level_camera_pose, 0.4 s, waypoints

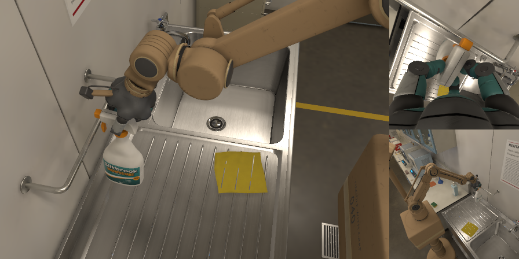R -165 647 557, -41 90 10, 22 -1 97, 27, tips 0 -28 118, 19 11 116, -19 11 116. Camera 1959, 0 78 63, 100 0 0
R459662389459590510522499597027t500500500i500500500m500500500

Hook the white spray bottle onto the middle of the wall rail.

R451659391458590512523498597011t500519487i497488494m503488494
